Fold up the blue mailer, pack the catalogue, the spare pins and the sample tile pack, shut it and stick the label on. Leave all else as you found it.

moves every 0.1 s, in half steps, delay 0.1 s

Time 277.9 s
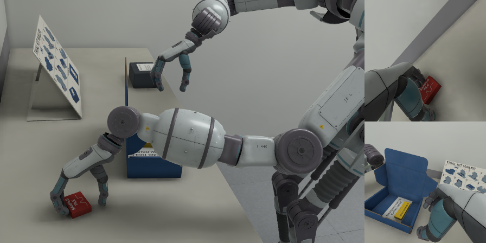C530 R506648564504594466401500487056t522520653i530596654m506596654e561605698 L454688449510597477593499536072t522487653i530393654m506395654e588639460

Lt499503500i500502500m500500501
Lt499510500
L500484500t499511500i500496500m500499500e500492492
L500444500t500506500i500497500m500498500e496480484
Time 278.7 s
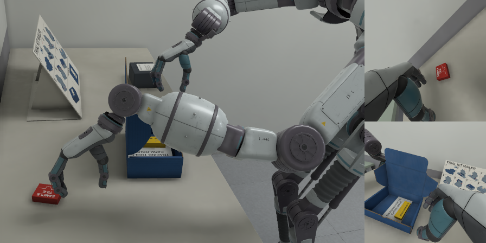C530 R506648564504594466401500487056t522520653i530596654m506596654e561604698 L454667449509597477593500536086t521495653i530389655m506389654e586633456

L498484499
hold
hold
hold
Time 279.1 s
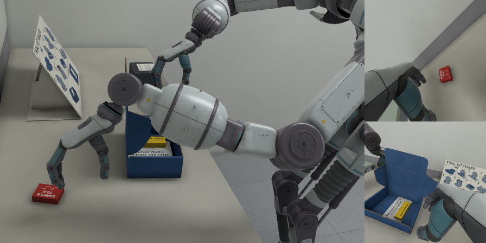C530 R506648563504594466401500487056t522520653i530596654m506596654e561605698 L454665449509597477593499536090t521497653i530387655m506387654e585632455

L469506513500516500500t500501500
L433510528500532500500t500504500i500496500m500496500
L414512536500540500500t500508500i500492500m500493500
L412512534499542502500m500493500
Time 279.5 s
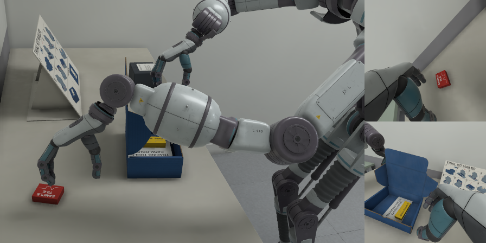C530 R506648563504594466401500487056t522520653i530596654m506596654e561605698 L443667453506597476598498519097t521501653i530383655m506383654e578628460

L415512533501542502500
L420510530501538502500
L448504520501526504500
hold
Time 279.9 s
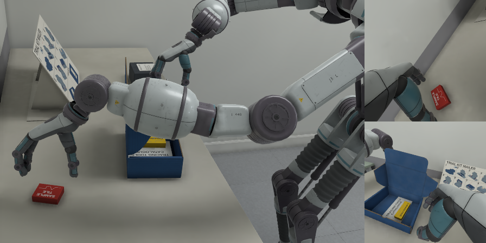C530 R506648564504594466401500487056t522520653i530596654m506596654e561605698 L428669459500597476600498494105t521505653i530379655m506379654e567619469

hold
L501500498
L500504500500500500500t500498500i500502500m500502500
L499530504500502500500t500495500i500505500m500505500
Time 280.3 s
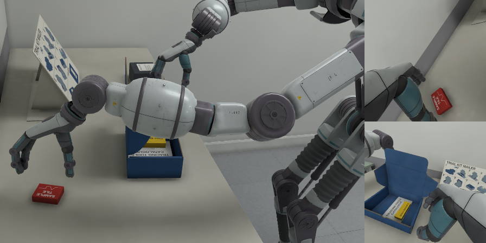C530 R506648563504594466401500487056t522520653i530596654m506596654e561605698 L428669459499597476600499493105t521505653i530380655m506380654e567620468

L496556505500504500500i500505500
L499568504500504500500t500495500i500505500m500505500
L498560501t500498500i500501500m500501500
L499554502t500490501i500506501m500504500
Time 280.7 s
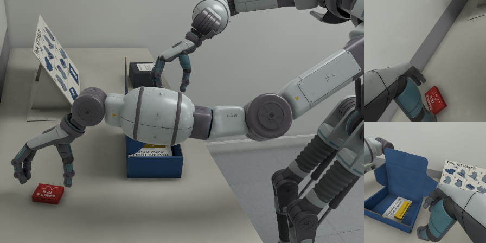C530 R506648564504594466401500487056t522520653i530596654m506596654e561605698 L427681460499597476600499491093t521499653i530386655m506385654e567622472

L501552502t500498500i500502500m500502500
L502532501t500492500i500505500m500503500
Lt500503499i500498499m500501500
Li500499500
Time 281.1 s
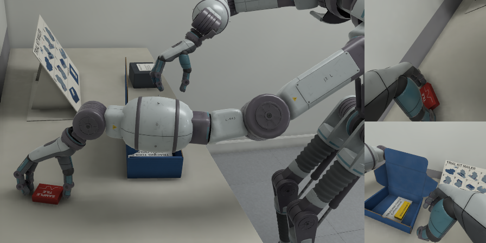C530 R506648564504594466401500487056t522520653i530596654m506596654e561605698 L428688460498597476600499491084t521493653i530390655m506388654e567623474

Lt500504500i500498500
Lt500498500i500503500m500502500
Lt500493500i500506500m500505500
Lt500489500i500509500m500508500
Lt500488500i500510500m500510500
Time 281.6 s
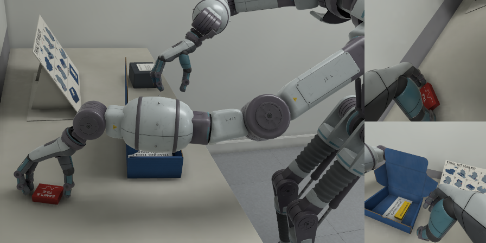C530 R506648564504594466401500487056t522520653i530596654m506596654e561605698 L428688460498597476600499490081t521492653i530392655m506391654e567623474

Lt501500500i500501500m500501500
Lt500497500i500502500m500501500
Lt500493500i500505500m500501500
Lt500487499i500508499m500504499
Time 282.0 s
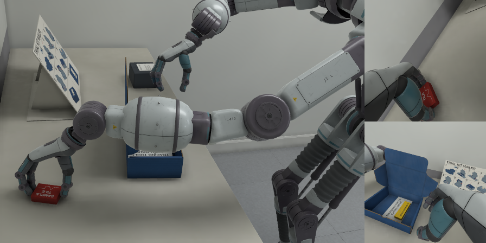C530 R506648564504594466401500487056t522520653i530596654m506596654e561605698 L428688460498597476600499491069t521485653i530397655m506396654e567623474

hold
Lt501489499i500509499m500505499
Lt501489499m500505500
L500500500
hold
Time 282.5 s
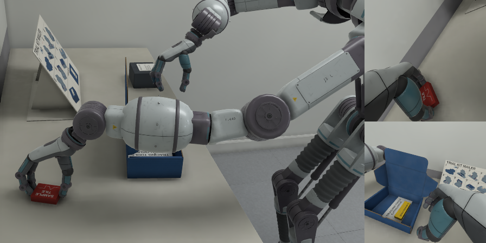C530 R506648564504594466401500487056t522520653i530596654m506596654e561605698 L428688460498597476600499491066t521484653i530398654m506398654e567623474

hold
L500480500
L500454500
L501420498
L505402497e504476468
